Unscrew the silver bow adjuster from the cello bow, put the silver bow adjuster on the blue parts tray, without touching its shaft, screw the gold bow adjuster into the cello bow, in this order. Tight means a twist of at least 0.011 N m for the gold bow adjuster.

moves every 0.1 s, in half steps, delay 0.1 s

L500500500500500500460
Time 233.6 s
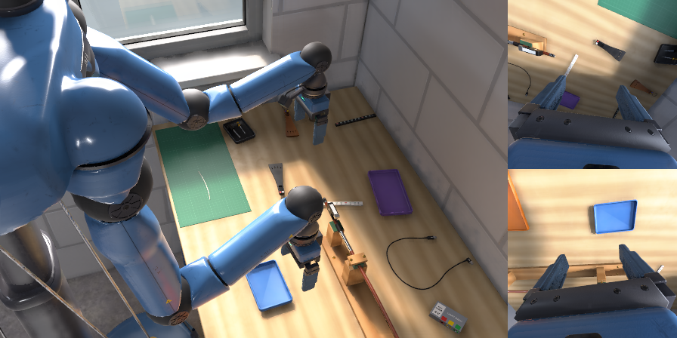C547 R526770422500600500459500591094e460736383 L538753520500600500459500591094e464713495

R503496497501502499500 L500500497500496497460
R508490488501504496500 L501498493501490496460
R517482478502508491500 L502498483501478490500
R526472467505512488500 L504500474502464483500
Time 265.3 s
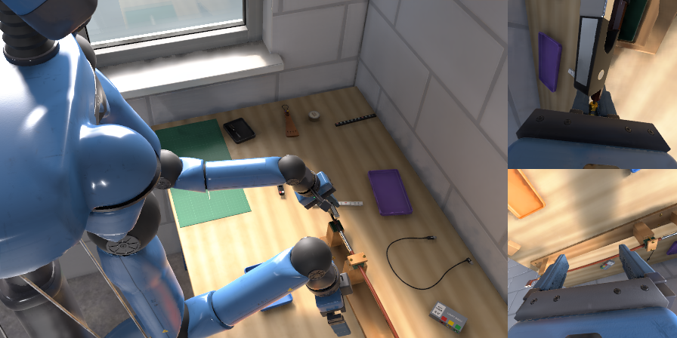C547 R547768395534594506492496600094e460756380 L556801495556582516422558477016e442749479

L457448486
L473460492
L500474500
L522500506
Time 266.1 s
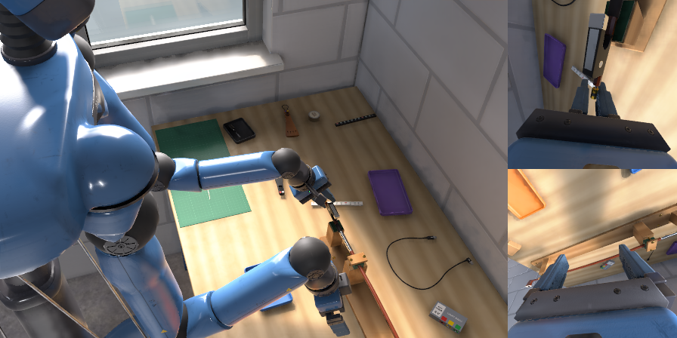C547 R547768395534594506492496600094e460756380 L555799494555582516421557477017e444748479

L506522502
L483496495
L467468489
L458452487
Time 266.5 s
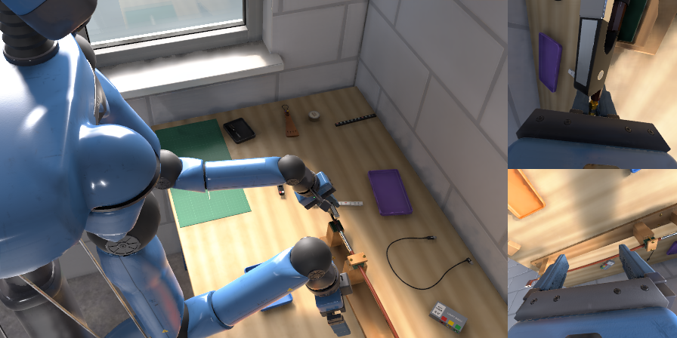C547 R547768395534594506492496600094e460756380 L556801495556581516422558477017e442749479

L455448487
L471458490
L500472500
L522502506
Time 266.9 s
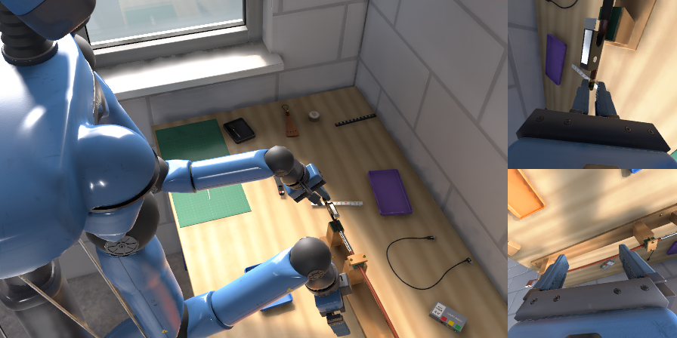C547 R547768395534594506492496600094e460756380 L549791492556581516422558477016e438751478

L532534509
L536550511
L538554512
L527540508
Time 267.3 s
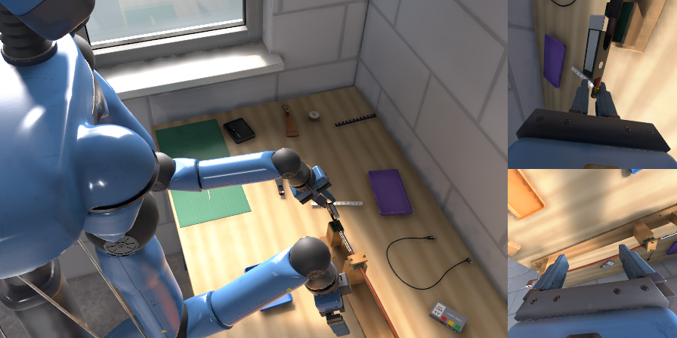C547 R547768395534594506492496600094e460756380 L555799494555582516421557477017e445748479

L506522502
L484496497
L467468489
L458450487
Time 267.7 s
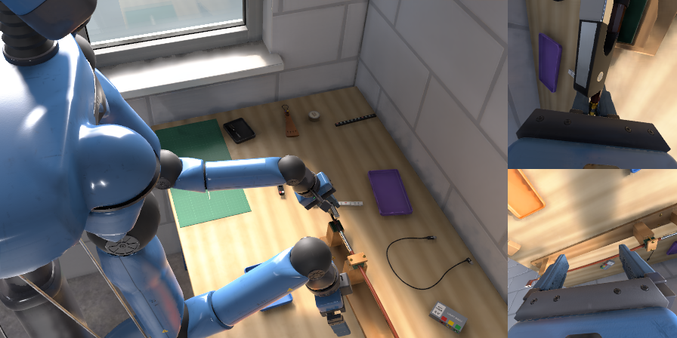C547 R547768395534594506492496600094e460756380 L556801494556581516422558477017e442749479

L455448487
L468460491
L493478496
L504492501
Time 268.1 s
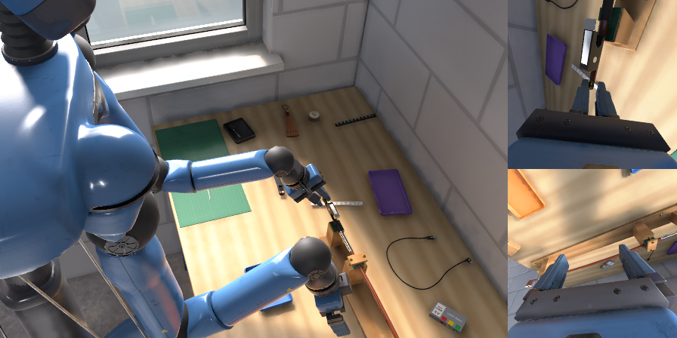C547 R547768395534594506492496600094e460756380 L549791492556581516422558477016e437751478

hold
hold
hold
hold
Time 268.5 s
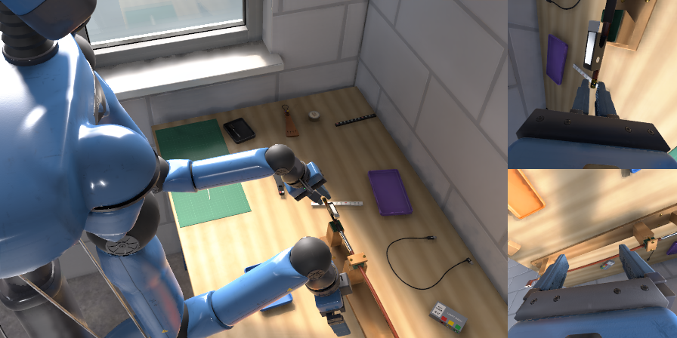C547 R547768395534594506492496600094e460756380 L550791492555582516422558477016e438751478

hold
hold
L507496501
L514496502501500501500
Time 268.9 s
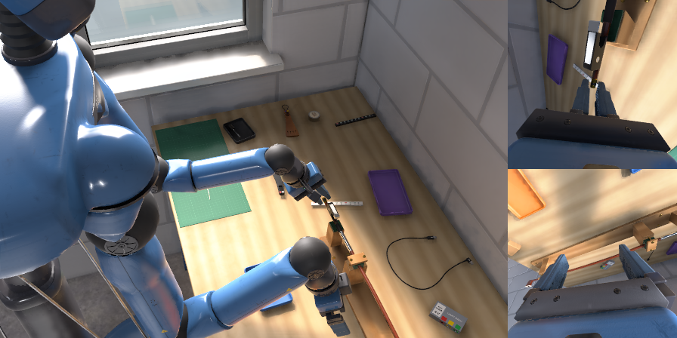C547 R547768395534594506492496600094e460756380 L550790492556582516422558477016e438751478

L524518506
L536540508
L542550510
L540550512
